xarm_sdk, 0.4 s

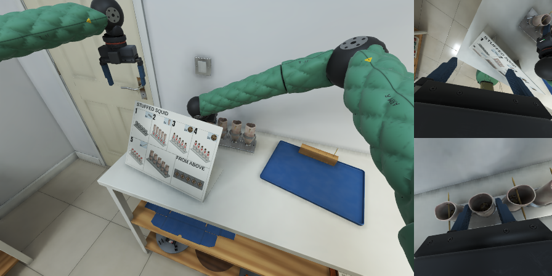R 938 -8 115, 64 -24 -73, -34 -94 0, 55. L 806 300 374, 0 0 -100, 0 -100 0, 110. Base. Camera 152 4 641, 77 0 -63, 0 -100 0
right.set_servo_cartesian([937.9, -7.7, 115.2, 179.7, -43.0, -19.8])
right.set_gripper_position(425)
left.set_servo_cartesian([805.6, 299.9, 374.2, -180.0, 0.1, 0.0])
left.set_gripper_position(850)
base.move(0.0, 0.0, 0.0)

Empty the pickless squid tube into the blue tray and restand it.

right.set_servo_cartesian([938.2, -7.5, 111.9, 179.8, -43.1, -19.8])
right.set_gripper_position(324)
left.set_servo_cartesian([805.6, 299.8, 374.2, -179.9, 0.1, 0.0])
